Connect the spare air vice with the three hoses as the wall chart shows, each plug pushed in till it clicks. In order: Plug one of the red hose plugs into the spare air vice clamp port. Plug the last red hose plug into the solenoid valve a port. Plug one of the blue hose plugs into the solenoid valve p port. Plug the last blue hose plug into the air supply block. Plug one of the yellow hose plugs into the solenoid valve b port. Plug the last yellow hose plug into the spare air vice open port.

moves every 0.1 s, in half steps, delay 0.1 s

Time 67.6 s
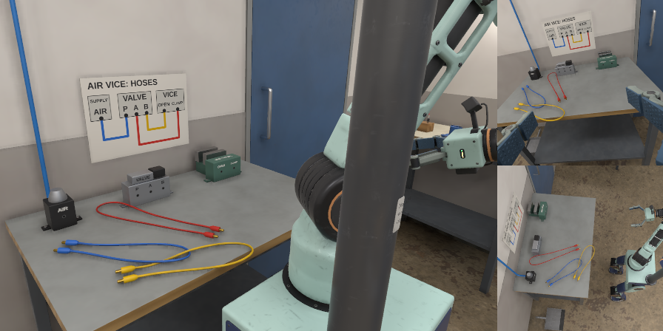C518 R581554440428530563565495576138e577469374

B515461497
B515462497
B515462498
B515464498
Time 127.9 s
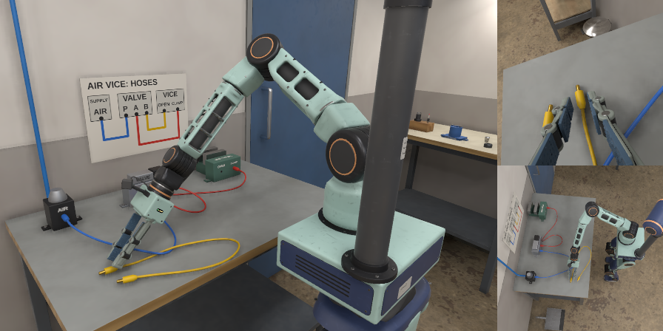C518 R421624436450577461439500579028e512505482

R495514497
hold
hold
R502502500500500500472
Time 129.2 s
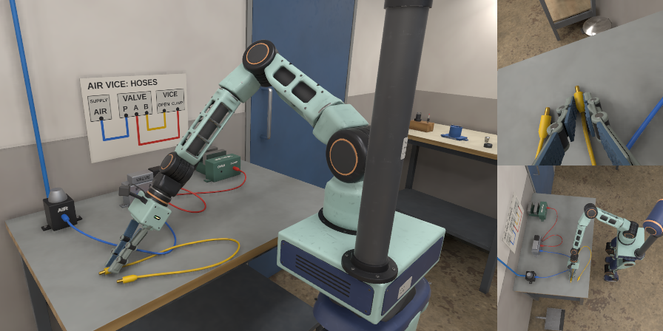C518 R420627435449577461439500579015e510508483

R494448501500516500500
R489432503500524500500
R485430511500530498500
R484436517500536498500
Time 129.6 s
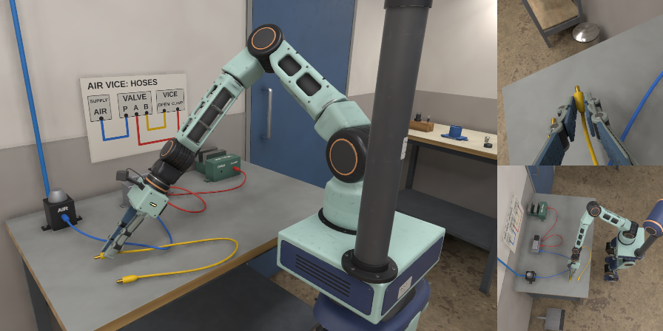C518 R418615436444577469451500587015e513499479

R485446521500538500500
R486456525500536500500
R485464529498536500500
R482468531500538500500
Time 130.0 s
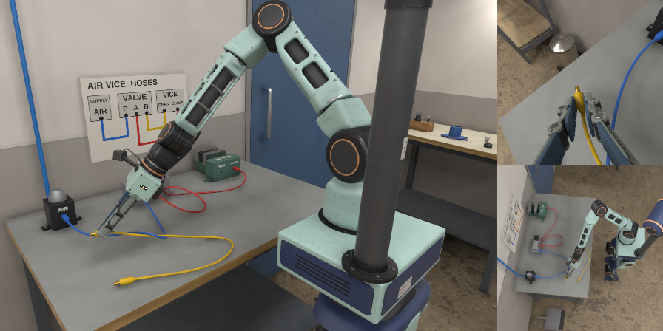C518 R414604441438577485477500597015e515487469

R485472537500538498500e492464440
R490476543500536498500e491466436
R495478554500536500500
R500484566502538500500
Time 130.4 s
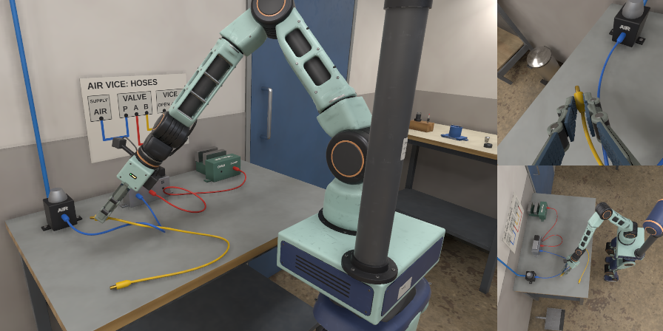C518 R412598449437577502504501600015e514480457

R507490580500538498500
R515498592500534498500
R522506602500530500500
R529514608502526500500
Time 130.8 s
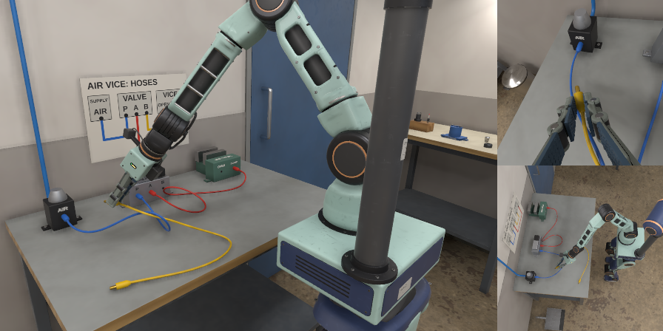C518 R414597468440578519531500595015e514477451

R530516606502524500500
R530514604500522500500
R532516605500522498500
R532516605500522498500
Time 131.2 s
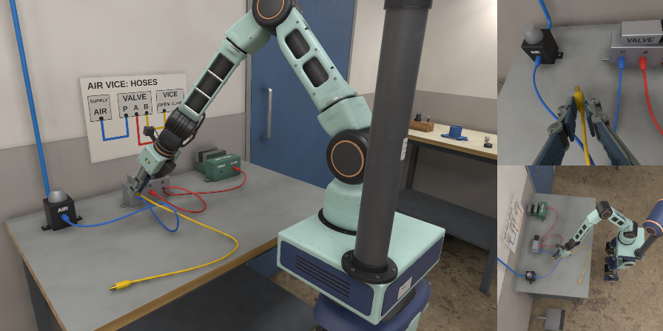C518 R420600491444578529547501588015e516479458

R531514602502522500500
R532516605502522500500
R532516605500522500500
R529516600500522500500e483520512
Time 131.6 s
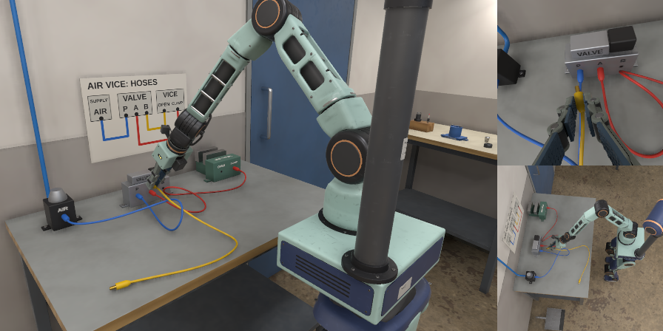C518 R427603513450578538561500579015e516483464

R527516593502520500500
R524520580502518500500
R517526558500512500500
R510534533500508500500
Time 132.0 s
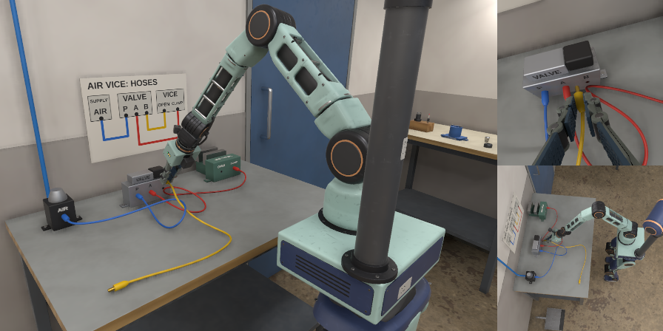C518 R433608532456578545572500570015e513488467

R505540514
R501540504
R500534502
R500528500
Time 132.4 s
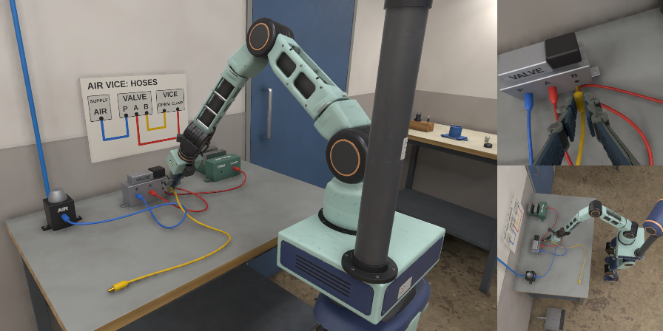C518 R434616535457578546573500568015e513495475

R500516500
hold
hold
hold
R494502507
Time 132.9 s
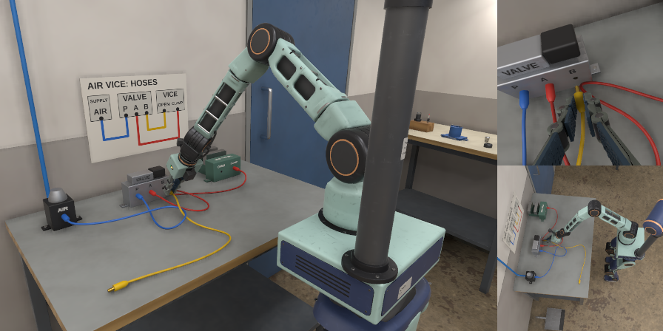C518 R433619535457578546573500568015e514498478

R491502512
R488502514
R488500514
R489500512
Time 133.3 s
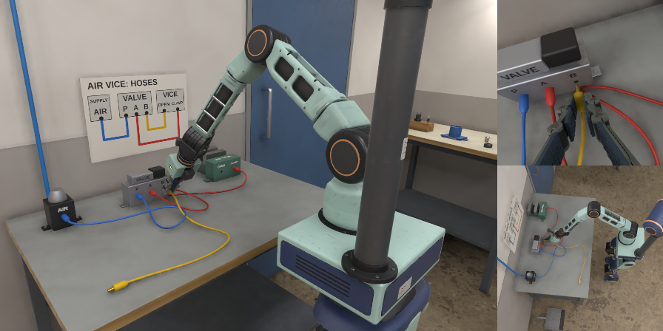C518 R432619537457578546573500568015e512498477

R488500514
R488502516
R484502517
R484504517
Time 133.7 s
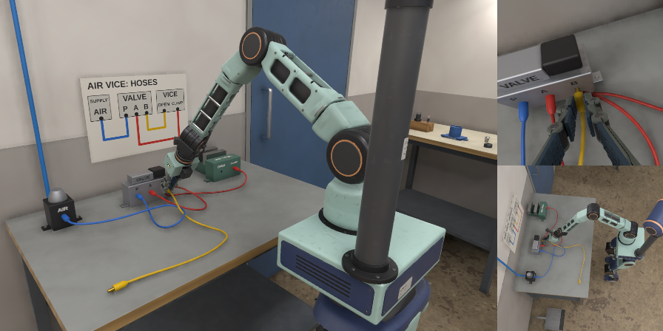C518 R430619539457578546573500568015e508500475

R484502517
R484502517
R489502510
R497502503502502500500e520504521
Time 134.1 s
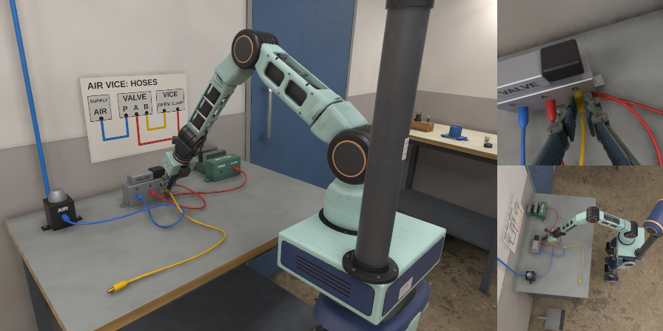C518 R428619541457578545573501568015e504500471

R503500495e536498531
R505500495e527498523
Re512498509
hold
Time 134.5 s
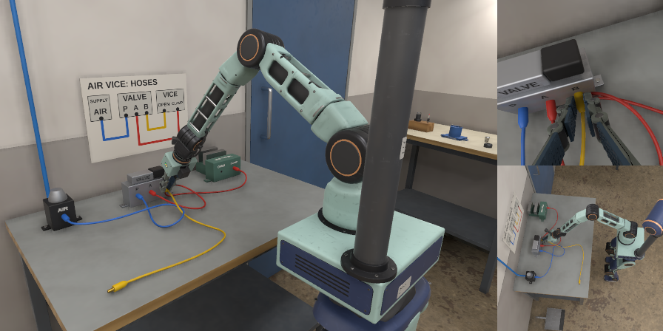C518 R428619541458578547574500568015e508500476

hold
R505500495498500500514
hold
R503498497
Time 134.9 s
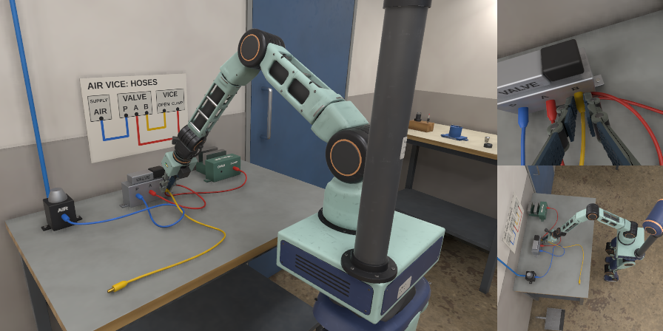C518 R428619541457578546574500568017e508500476

hold
R502496499500498500500
R505484495
R510466486500494500500
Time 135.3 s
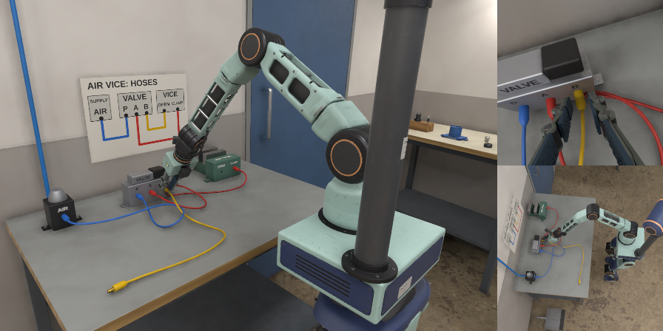C518 R429618540457578546573500568029e509499475

R513446470500486500500
R518446451500478500500
R515464430500470500500
R508482416500464500500
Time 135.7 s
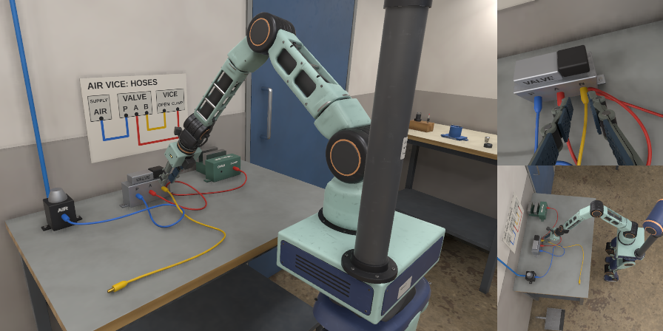C518 R432609534453578542566500575029e515490472

R503492412500462500500
R501498412500462500500
R501500412498462500500
R503500412498462501500
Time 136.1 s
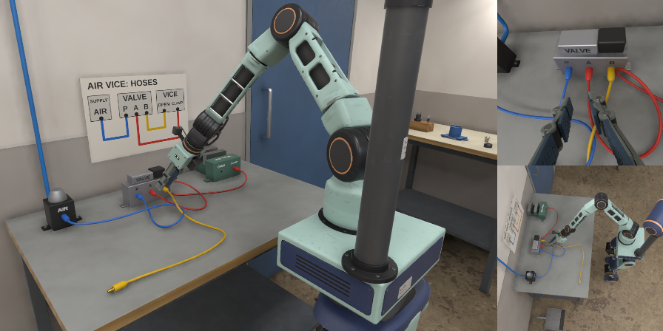C518 R433606515444578528544499590029e529487477

R503500410500460502500
R505502411500462500500
R503502412498462500500
R503500412498462500500
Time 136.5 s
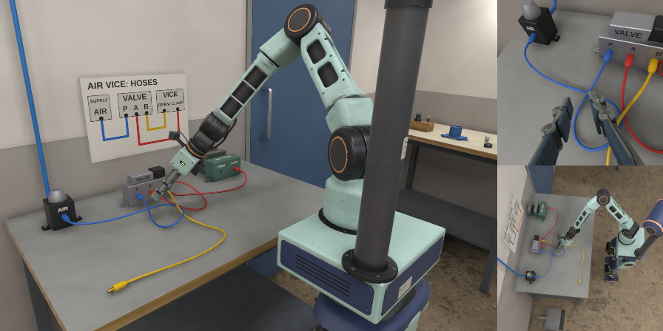C518 R434606496438578511517499599029e536487480

R505500413498462501500
R503500410500462502500
R505500413500462500500
R505500413500462500500
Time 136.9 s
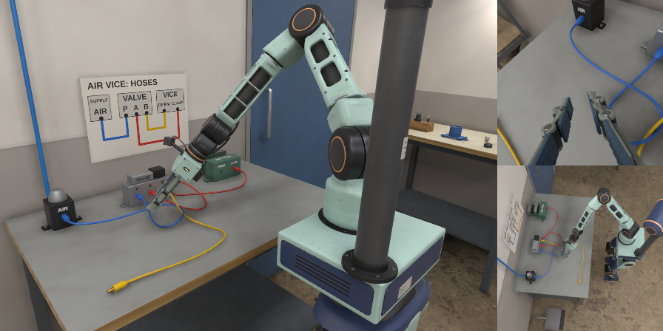C518 R435606477437577493489500599029e539488482

R503500410498462500500
R505502411498462500500
R505506413500462500500
R505512413500464500500
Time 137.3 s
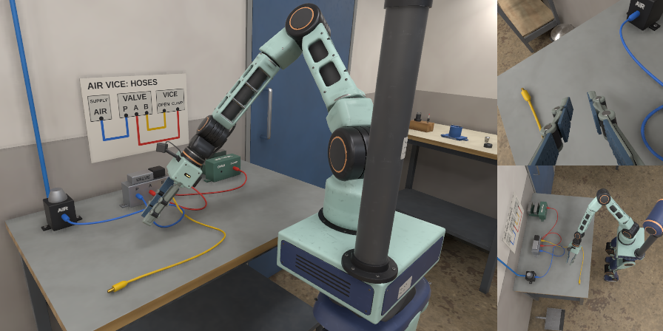C518 R436606457442577476461500592029e536487480

R505520413498464500500
R504528417498464500500
R504534425500468500500
R505534439500474500500
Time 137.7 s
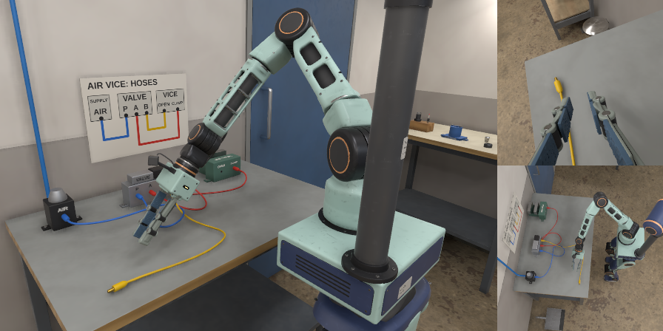C518 R437610439450577460438500578029e529491481

R503526462500482500500
R501514480500490500500
R500504492
hold
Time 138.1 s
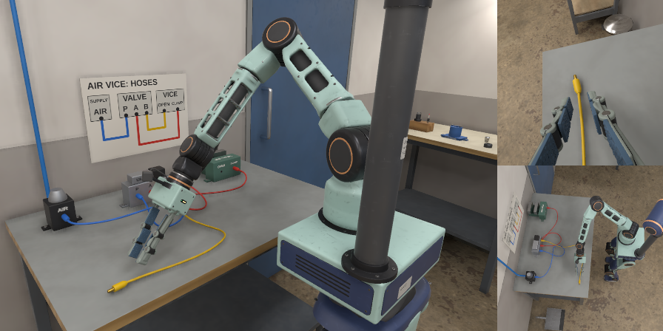C518 R438616429457577454427500568029e522495481

hold
hold
R495506495
R487514485
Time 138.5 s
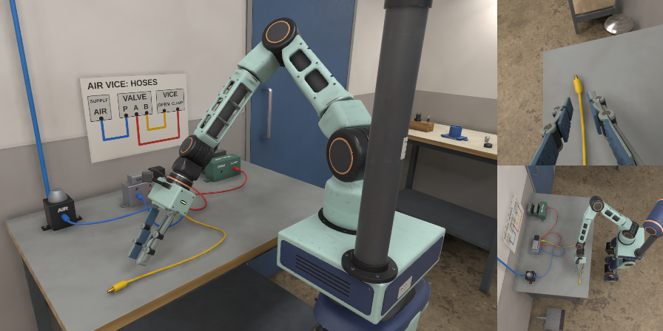C518 R438616429457577454427500568029e522495481

R478524474
R471532466
R475534469
R479532476
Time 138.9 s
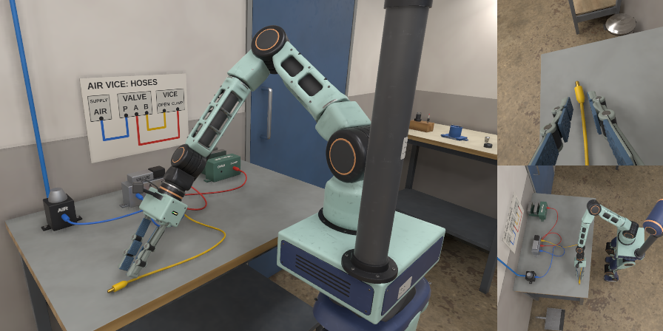C518 R433622423457577454427500568029e516500481

R487526485
R492520490
R495512497
R498506500
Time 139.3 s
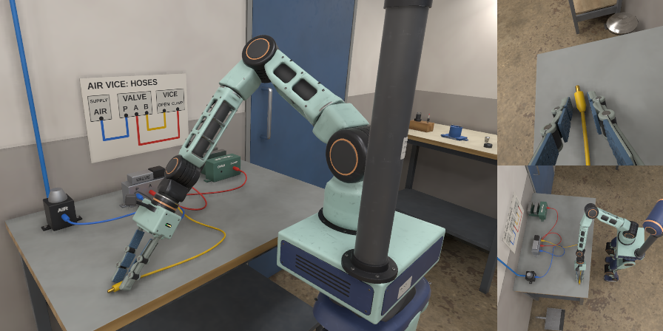C518 R430627420457577454427500568029e510506481

hold
R500504500500500500471
hold
hold
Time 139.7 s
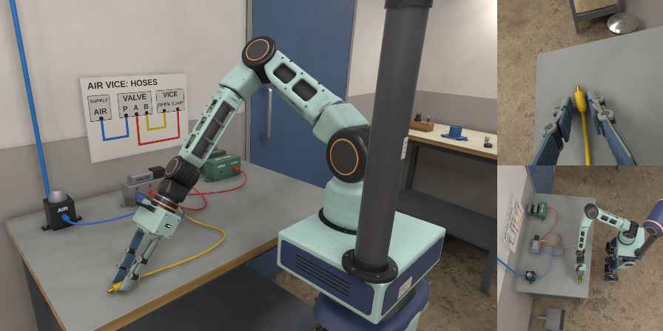C518 R431627420457577453427501568023e510506481

hold
hold
hold
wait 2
R500490502500502500500
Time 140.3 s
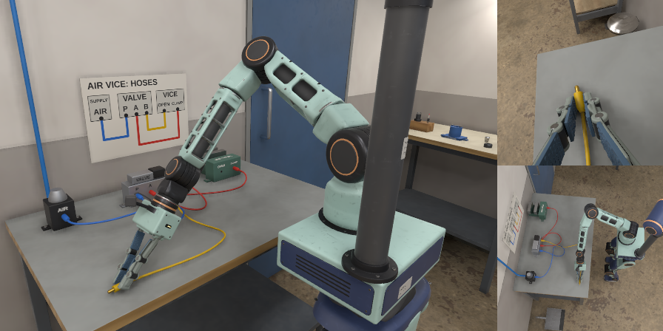C518 R430627420457577453427500568015e510506481

R499474504500506500500
R502448507500512500500
R507430520500518500500
R519436548500524500500
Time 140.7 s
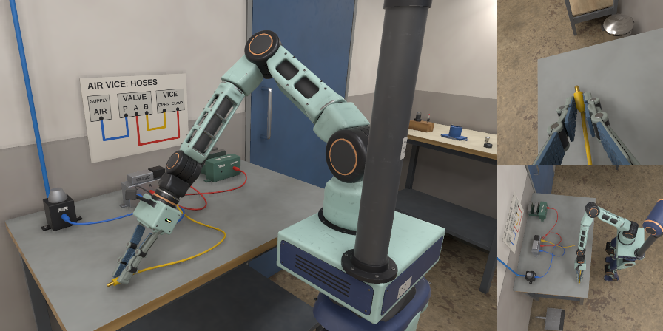C518 R430621421455577456430500572015e513501480

R529452575500528500500
R536474595498528501500
R539492602498528501500
R539502600500526500500
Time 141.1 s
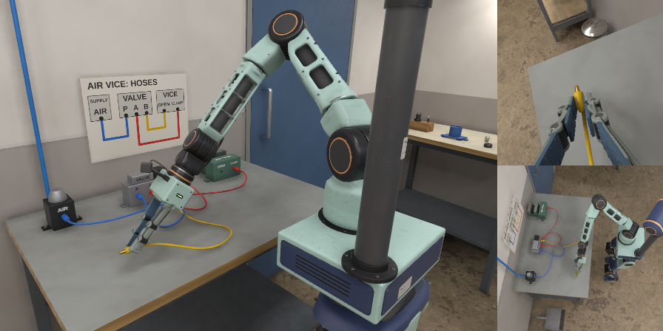C518 R436611435447577466446500584015e528491481

R539502600500526498500
R539502600500526500500
R539502602500528500500
R539502602500528500500
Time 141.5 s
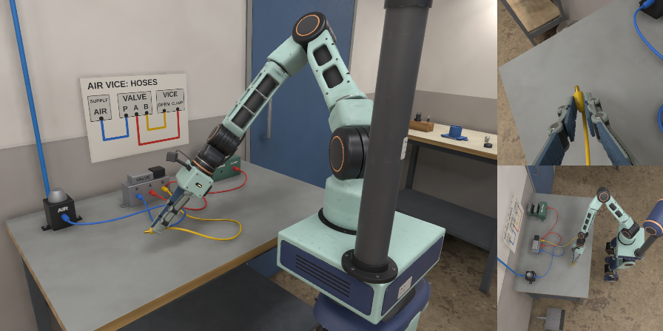C518 R445611457441577476464500593015e544492486

R539500600500528498500
R539502600500528498500
R539502602502526500500
R539502602502526500500
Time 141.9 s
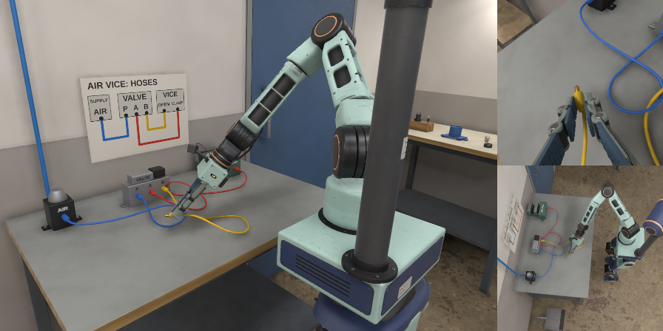C518 R453611479437577489484501599015e555492488

R541500603500528500500
R540500598500528500500
R539502600500528500500
R541502601500528498500
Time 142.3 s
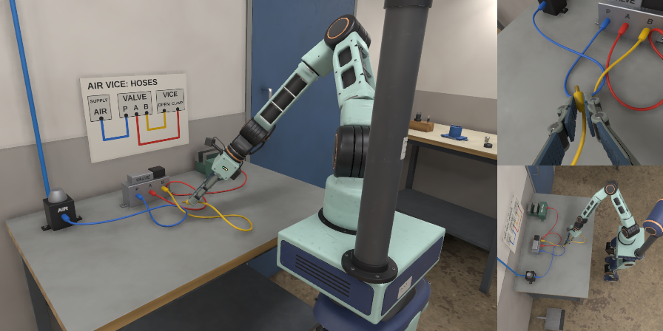C518 R461611501436577502504501600015e564493488

R541500601500528498500
R541500601502528499500
R541500603502528500500
R539502600502526500500
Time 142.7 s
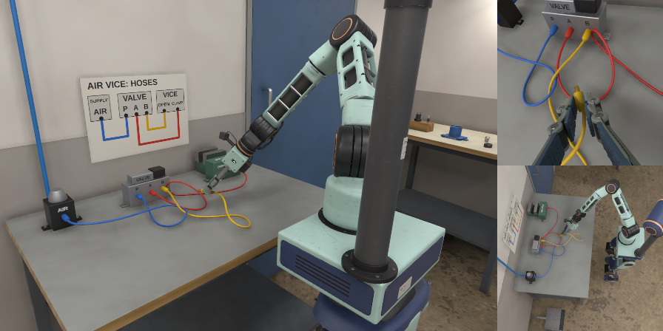C518 R470611523438577515525501597015e567493488

R540502598500526500500
R539500600500528500500
R539500600502528500500
R539500600502528499500
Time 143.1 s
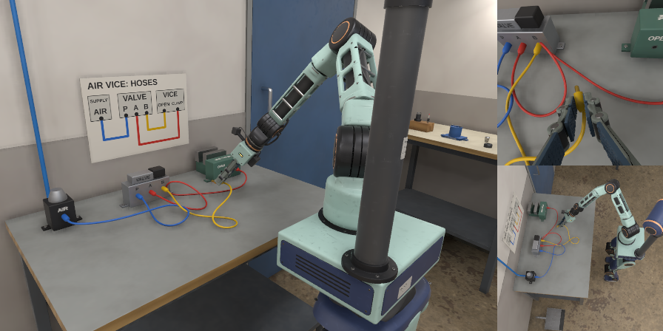C518 R479612545442577527543501590015e567494489

R540502598500528498500
R532506598500528500500e468518513
R520514594502526500500e465528518
R501524581502524499500e452534521
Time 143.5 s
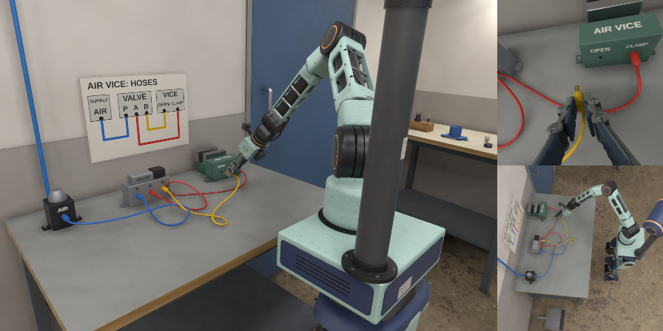C518 R487612567449577538561501579015e561497491

R483532560500520498500
R478528540502514499500
R482520522502508500500
R490510508
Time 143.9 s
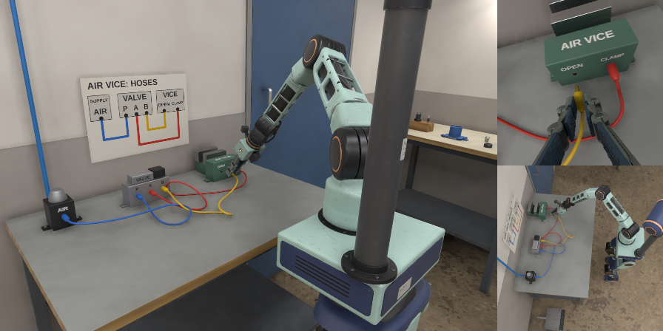C518 R485618581456577545572500570015e550504495

hold
hold
hold
hold
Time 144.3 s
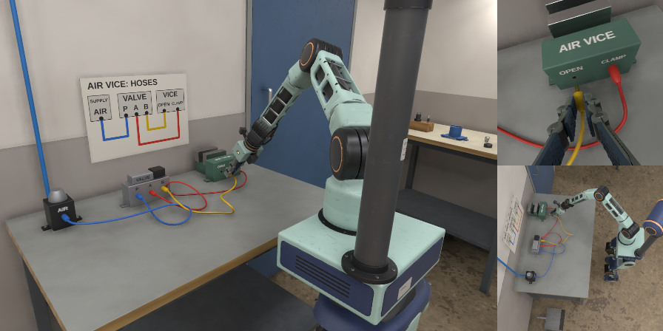C518 R484619582456577546573500569015e549505496

R495500505500502500500
R487500511499504498500
R485500513499504498500
R485498513
R489498512
